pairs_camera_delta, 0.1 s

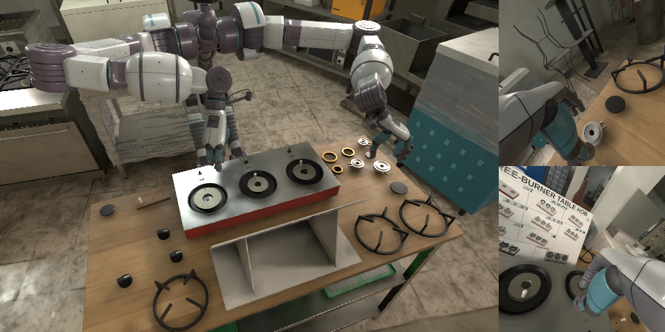R -96 -11 936, 1 76 65, -19 64 -75, 10, tips 21 37 153, 23 79 155, 9 55 93. L 512 -42 1080, 1 72 70, -99 -8 10, 73, tips 22 -11 153, 34 -104 154, 9 -105 154. Base. Camera 817, -2 -71 -70

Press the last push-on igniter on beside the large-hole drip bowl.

R: position x=-54 y=+5 z=-2 rotation rx=+0.2 ry=-0.1 rz=+0.2 grip=+1 thumb thumb_x=+0 thumb_y=+0 thumb_z=+0 index index_x=+0 index_y=+1 index_z=+0 middle middle_x=+0 middle_y=+0 middle_z=+0 | L: position x=+2 y=+17 z=+14 rotation rx=+0.5 ry=-1.7 rz=-2.6 grip=+1 thumb thumb_x=+0 thumb_y=+0 thumb_z=+0 index index_x=+0 index_y=+0 index_z=+0 middle middle_x=+0 middle_y=+0 middle_z=+0 | base forward=+0 left=+0 turn_left=+0.0
